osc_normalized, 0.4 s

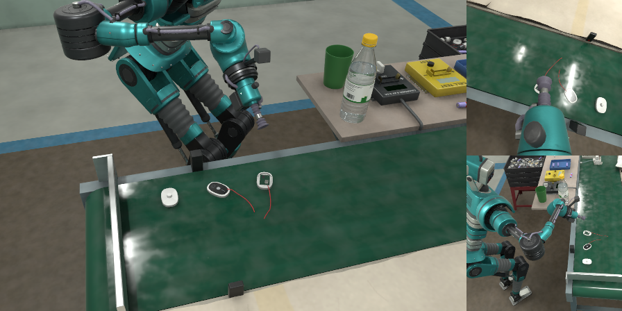R 457 -422 133, 69 -42 -58, -33 -91 27, 40. Camera 735 -1025 632, -37 66 -65, 86 50 1

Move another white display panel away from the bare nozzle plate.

done
